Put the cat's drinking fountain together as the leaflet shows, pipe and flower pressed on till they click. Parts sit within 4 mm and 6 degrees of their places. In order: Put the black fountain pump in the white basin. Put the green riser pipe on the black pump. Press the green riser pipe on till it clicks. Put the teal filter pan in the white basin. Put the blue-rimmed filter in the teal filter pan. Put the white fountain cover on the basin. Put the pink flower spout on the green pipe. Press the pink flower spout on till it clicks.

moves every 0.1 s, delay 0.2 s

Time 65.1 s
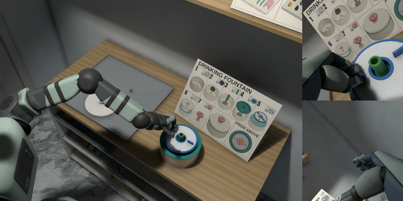C549 R483712287547484587588497452080t513490603i518589604m503590605r489590602e371738243 L521766432519598495451505413000t513466604i521457606m506455604r492463547e446683428

L499510500500501499500
L499509501
L498508501
L499505501
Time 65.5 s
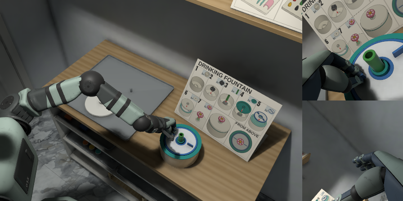C549 R483712287547484587588497452080t513490603i518589604m503590605r489590602e371738243 L522771432520598495450505413000t513466604i521457606m506455604r492463547e447686427

hold
hold
hold
L499500501t506474486i495515493m498512494
L499499501t502490497i498505498m499504498
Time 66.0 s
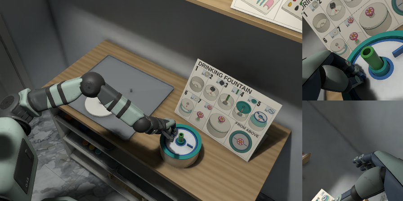C549 R482712287547484587588497452080t513490603i518589604m503590605r489590602e371738243 L522773432520598495450506413000t513466604i521457606m506455604r492463547e447688427

Lt499500500i499500500m499500500
Lt499500500i499499500m499499500
Lt500500499m500499500
L498497501t500500499i500499499
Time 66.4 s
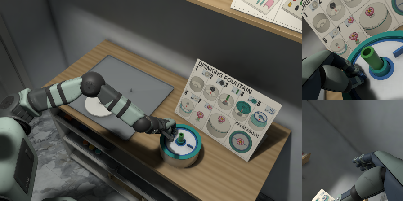C549 R483712287547484587588497452080t513490603i518589604m503590605r489590602e371738243 L522772432520598495450505413000t513468605i521456606m506454605r492463547e447688427

L496488501t501502499i500497499m500497499
L494477502t500506500i500491500m499493500r500501502
L492469503t500510500i500488500m499490500r500502505
L489466505t500511501i500489500m499489501r500502505
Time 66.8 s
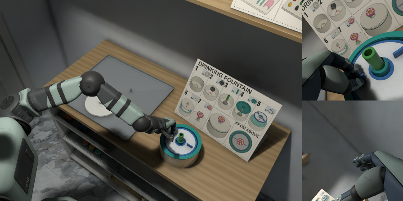C549 R483712287547484587588497452080t513490603i518589604m503590605r489590602e371738243 L521771432520598495450505413004t513469604i520454605m506453605r492463547e446686428

L484469513498501499500t500511500i500490499m500489500r500502505
L478476521497503497500t500511500i500490500m500489500r500501504e478478537
L471486531495506495500t500511500i500489500m500489500r500500503
L466496538494507495500m500493500
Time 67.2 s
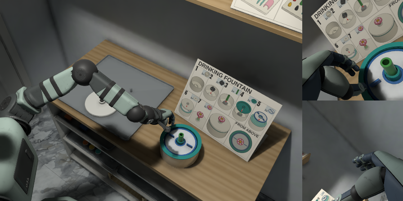C549 R483712287547484587588497452080t513490603i518589604m503590605r489590602e371738243 L517757434521598494450505414028t513481604i520441605m505440605r492466552e441675433

L464500540493507495500m500497500
L463500541493508494500
L462501540494508495500
L461502538495506496500
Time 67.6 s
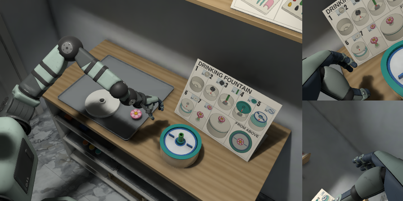C549 R482712288547484587588497452080t513490603i518589604m503590605r489590602e371738243 L503754449527595483442502419049t513491604i520430605m506430605r492466555e424670458

L460503537496505497500
L461504534498505498500
L469505524499504500500e452541526
L477505516500503501500e466550519
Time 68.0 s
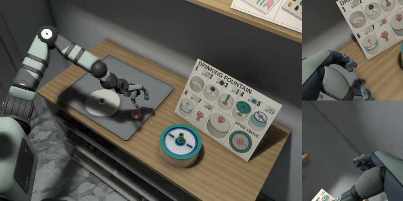C549 R482712288547484587588497452080t513490603i518589604m503590605r489590602e371738243 L486754465532591473434501425049t513492604i520430605m506430605r492466555e397678481

L482504512500502501500e474570515
L483503512500502501500e480579507
L476504517500502501500e483573497
L467506523502502502500e476558492
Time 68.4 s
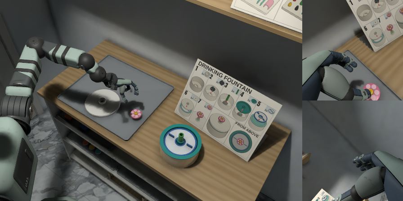C549 R482712288547484587588497452080t513490603i518589604m503590605r489590602e372738243 L475756473530591471430500428049t513492604i520430605m506430605r492466555e379703490

L458509527503502503500e470542489
L455509528504502504500e467526489
L455510528504502504500e464511490
L456511527504502505500e462504490
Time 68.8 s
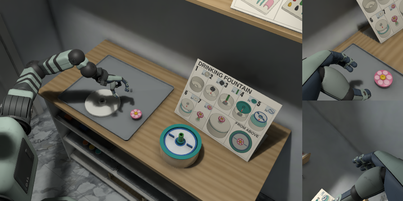C549 R482712288547484587588497452080t513490603i518589604m503590605r489590602e371738243 L462759482527592471427500431049t513492604i520430605m506430605r492466555e369731487

L458512525505502505500e464500489
L462515523505501504500e463497488
L469519518504501503500e467493489
L481519510502501502500e477492492
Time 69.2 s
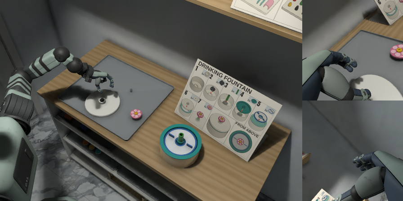C549 R482712288547484587588497452080t513490603i518589604m503590605r489590602e372738243 L443764493520595476425499434049t513492604i520430605m506430605r492466555e353734482

L491516504e488492496
L497509500
hold
L500499499501500500500
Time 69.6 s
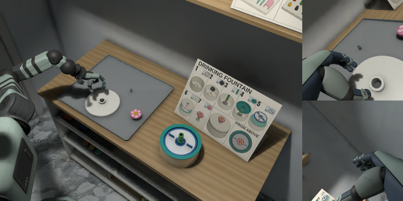C549 R482711288547484587588497452080t513490603i518589604m503590605r489590602e372738243 L433772499517596479424499435049t513492604i520430605m506430605r492466555e342731478

hold
L500500500
L501504499
L504513496
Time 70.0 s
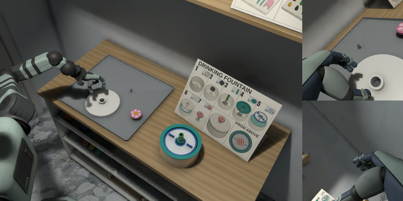C549 R482712288547484587588497452080t513490603i518589604m503590605r489590602e372738243 L433772498517597480424500435049t513492604i520430605m506430605r492466555e342731478

L506521494500501500500
L506524494
L504523494
L502518495
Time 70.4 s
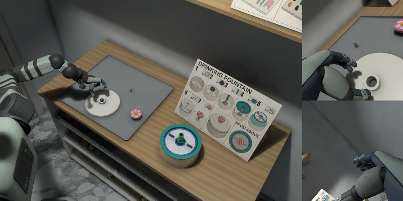C549 R482712288547484587588497452080t513490603i518589604m503590605r489590602e372738243 L435778497516597480424499435049t513492604i520430605m506430605r492466555e342732478

L501512497
hold
hold
hold
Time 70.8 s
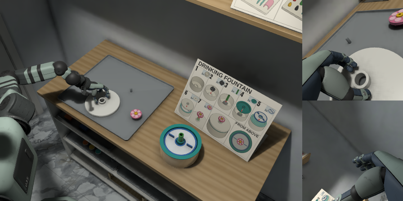C549 R482712288547484587588497452080t513490603i518589604m503590605r489590602e372738243 L436786495516597480424499435049t513492604i520430605m506430605r492466555e343734477

hold
hold
L500500499
L501500499
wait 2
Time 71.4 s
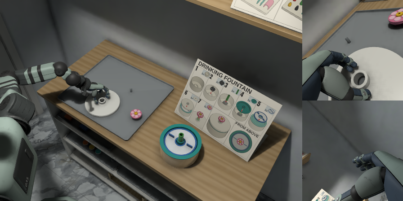C549 R482712288547484587588497452080t513490603i518589604m503590605r489590602e372738243 L437786495517597480424499435049t513492604i520430605m506430605r492466555e342734477

L499500500t500498500i500501500m500501500
L499501500t500494500i500505500m500504500
Lm500505500
Lt500495500i500505500m500505500
Lt500496500i500505500m500505500
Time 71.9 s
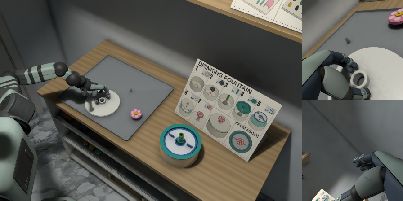C549 R482712288547484587588497452080t513490603i518589604m503590605r489590602e372738243 L437787495517597480424499435043t513488604i520433605m506432605r492466555e343734477

Lt500496500i500505500m500505500
Lt500496500i500505500m500505500
Lt499496500i500505500m500505500
Lt500499500i499500500m500501500
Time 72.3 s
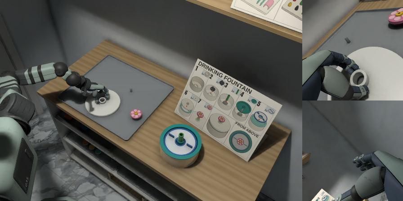C549 R482712288547484587588497452080t513490603i518589604m503590605r489590602e372738243 L437787495517597480424499435033t513484605i520439605m505438605r492466555e343734477

Lt500492498i499503499m500503498r500500499
L499500499t501484496i499506498m500506497r500500497
Lt502480495i499509498m499509497
Li499509498
L500498500t501481495i499510498m500510497r500500498
L500493500r500500498
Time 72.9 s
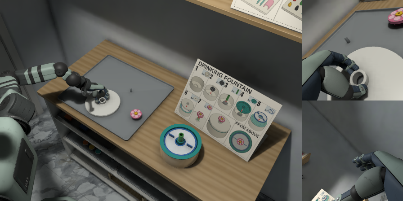C549 R482712288547484587588497452080t513490603i518589604m503590605r489590602e372738243 L437787495517597480424499435029t513482604i520440605m505440605r492466553e343734477

L500486500r500500498
L500478499e501498502
L502472498t502481495r500500498
L513469493500501500500
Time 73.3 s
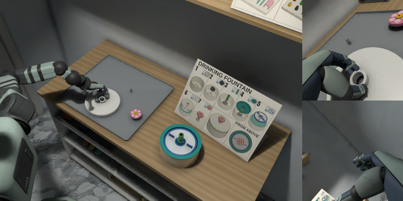C549 R482712288547484587588497452080t513490603i518589604m503590605r489590602e372738243 L437784495517596480424500435029t513482604i521441605m505440605r492466550e343733478

L526469487500503500500
L536472481500503500500r500499499
L540476479500503500500
L542476477500504500500
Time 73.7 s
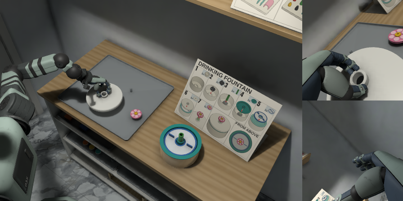C549 R482711288547484587588497452080t513490603i518589604m503590605r489590602e372738243 L443771492516596480422500437029t513482604i521441605m505440605r492466549e349728482

L542477476500504500500
L540478474500503500500r500499499
L538480471500503500500
L536482466500503499500
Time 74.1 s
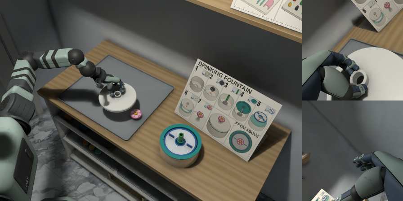C549 R483712288547484587588497452080t513490603i518589604m503590605r489590602e372738243 L461761482515597479419499441029t513482604i521441605m505440605r492465548e369715490

L533486463500503499500
L531488460500503500500
L529490458500503500500
L526492456
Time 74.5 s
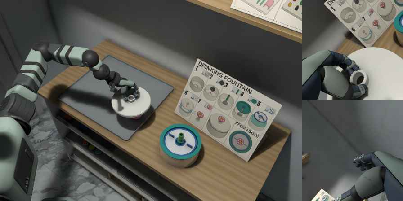C549 R483712288547484587588497452080t513490603i518589604m503590605r489590602e371738243 L478754468514597478417500445029t513482604i521441605m505440605r492464547e388701489

L524494455500502499500
L521495456
L518497459500502500500e534489477
L513498467e528494480
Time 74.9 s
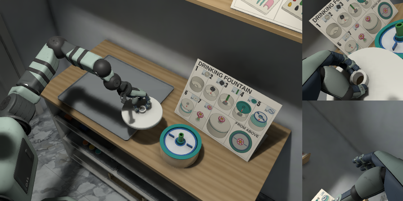C549 R483712288547484587588497452080t513490603i518589604m503590605r489590602e371738243 L490751449513597478415500448029t513482604i521441605m505440605r492464547e407691481

L508499477
L504498489
L500499497t503481495m499509498
hold
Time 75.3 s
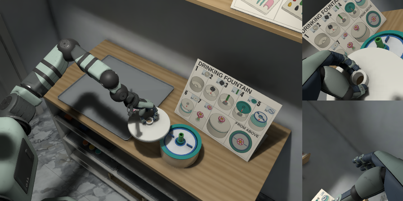C549 R483712287547484587588497452080t513490603i518589604m503590605r489590602e371738243 L497750434512597478414499449029t513482604i521441605m505440605r492464547e419687473

hold
hold
Lt501481495i498508498m501513496
L498499501
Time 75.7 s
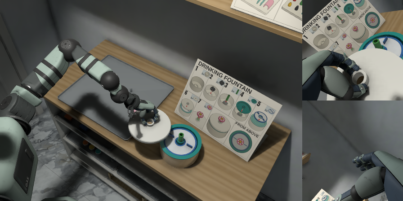C549 R482712288547484587588497452080t513490603i518589604m503590605r489590602e371738243 L497750434513597478414500449026t514480604i520443605m504439606r492464547e420687472

L498499502
hold
hold
hold
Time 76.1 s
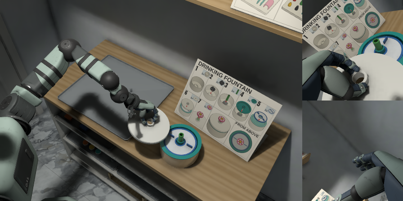C549 R483712287547484587588497452080t513490603i518589604m503590605r489590602e371738243 L497750434513597478414500449026t515480604i520444605m505439606r492464547e420687473

L509499497499500498500
L520499494498501496500t499481494m500513495
L529500492497501494500
L535499490496500493500
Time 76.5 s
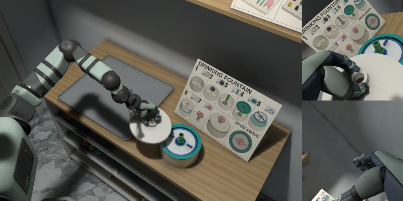C549 R482712288547484587588497452080t513490603i518589604m503590605r489590602e371738243 L500750433514596477414501450026t515480604i520444605m505439606r492464547e421687472

L539499489495500492500
L539499489495501491500
L536499491496501492500
L530500493497500494500
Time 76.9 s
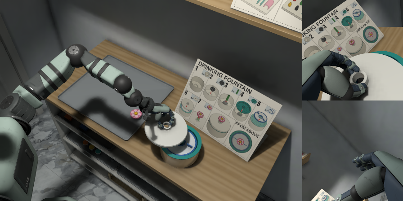C549 R483712287547484587588497452080t513490603i518589604m503590605r489590602e371738243 L517750428524592471414507450026t513480604i520444605m505439606r492464547e427689467

L520504494497500495500e511512491
L511510497e507514496
L504512500499500498500
L500512500
